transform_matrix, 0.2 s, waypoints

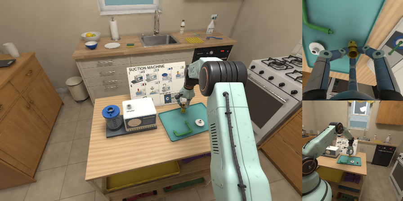R 562 -254 85, 0 0 -100, 96 -28 0, 23, tips 0 -18 145, 18 10 147, -17 10 147. Base. Camera 48 180 704, 69 -27 -67, -36 -93 0
matrix: 0.276 0.961 0.001 0.562 0.961 -0.276 0.002 -0.254 0.002 0.001 -1.000 0.085; gripper: 0.023; thumb: 0.000 -0.018 0.145; index: 0.018 0.010 0.147; middle: -0.017 0.010 0.147
base: 0.000 0.000 0.000

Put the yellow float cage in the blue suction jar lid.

matrix: 0.326 0.945 0.001 0.564 0.945 -0.326 0.001 -0.235 0.002 0.001 -1.000 0.126; gripper: 0.008; thumb: 0.000 -0.005 0.139; index: -0.002 -0.001 0.135; middle: 0.003 -0.002 0.135
